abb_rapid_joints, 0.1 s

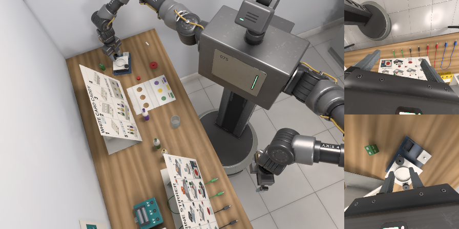R joints 74 107 -110 91 -55 4 -13, 161 -725 95, 0 0 -100, -100 4 0, 40. L joints 132 37 -123 134 -64 19 125, 399 259 327, 0 0 -100, 83 55 0, 110. Torso joints 854. Base. Camera 719 159 1338, -31 -28 -91, -57 82 -6
T_ROB_R: MoveAbsJ [74.4,106.8,-109.9,91.1,-54.9,3.8,-13.1], vmax, fine, tool0;
T_ROB_R: g_MoveTo 39.6;
T_ROB_L: MoveAbsJ [131.6,37.3,-123.4,134.4,-63.6,19.0,125.3], vmax, fine, tool0;
T_ROB_L: g_MoveTo 110.0;
Set_torso [854.3];
Set_base [0.0,0.0,0.0];

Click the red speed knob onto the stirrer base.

T_ROB_R: MoveAbsJ [76.5,108.7,-111.4,104.0,-55.5,-3.6,-8.6], vmax, fine, tool0;
T_ROB_L: MoveAbsJ [131.4,37.2,-123.5,134.3,-63.6,18.8,125.3], vmax, fine, tool0;
Set_torso [855.5];
